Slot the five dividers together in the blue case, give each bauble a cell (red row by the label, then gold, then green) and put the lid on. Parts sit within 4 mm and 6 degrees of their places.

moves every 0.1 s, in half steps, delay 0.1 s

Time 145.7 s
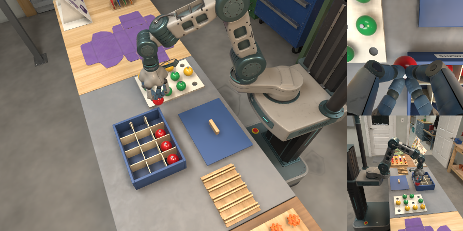C554 R470689417500600500462500407007t500486657i513500657m500513657r487500657e536594425

R475536426
R483560456
R494576483
R500572498
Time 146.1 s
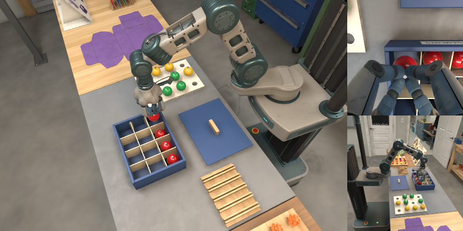C554 R465699404500600500462500407007t500486657i513500657m500513657r487500657e528598417

R502556502
R502538502
R500522502
R500510500
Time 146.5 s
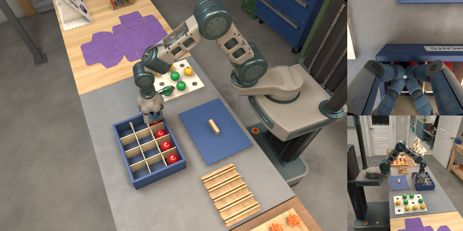C554 R465710404500600500462500407007t500486657i513500657m500513657r487500657e522602416

R500502500
hold
hold
Ri499500500m500499500r501500500
